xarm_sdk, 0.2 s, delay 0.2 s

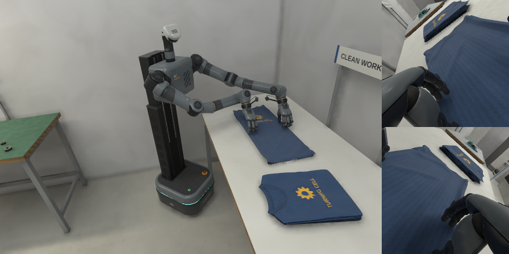R 575 111 841, 0 0 -100, 70 -71 0, 53, tips 17 12 123, 27 81 124, 6 81 125, -16 81 121. L 730 250 838, 0 1 -100, -69 72 1, 52, tips 17 -13 124, 27 -81 125, 6 -81 124, -16 -81 121. Base. Camera 1068 -1135 1655, -54 67 -51, 81 58 -11
right.set_servo_cartesian([575.1, 111.3, 840.7, 179.8, 0.0, 44.4])
right.set_gripper_position(468)
right.move_thumb(16.9, 11.9, 123.0)
right.move_index(26.7, 81.2, 124.5)
right.move_middle(5.6, 81.2, 124.6)
right.move_ring(-15.7, 81.1, 120.7)
left.set_servo_cartesian([729.9, 249.9, 837.6, 179.6, 0.1, -136.4])
left.set_gripper_position(460)
left.move_thumb(17.1, -12.7, 123.6)
left.move_index(26.7, -81.0, 124.5)
left.move_middle(5.6, -81.4, 124.3)
left.move_ring(-15.7, -81.3, 121.1)
base.move(0.0, 0.0, 0.0)

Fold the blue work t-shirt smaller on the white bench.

right.set_servo_cartesian([575.4, 111.5, 839.1, 179.9, -0.1, 44.5])
right.set_gripper_position(466)
right.move_thumb(17.0, 11.9, 123.1)
right.move_index(27.0, 81.1, 123.9)
right.move_middle(5.6, 81.6, 124.1)
right.move_ring(-16.1, 81.3, 120.5)
left.set_servo_cartesian([729.1, 249.9, 834.6, 179.7, 0.2, -136.3])
left.move_thumb(17.0, -12.8, 123.6)
left.move_index(27.1, -81.0, 124.5)
left.move_ring(-16.0, -81.6, 121.1)
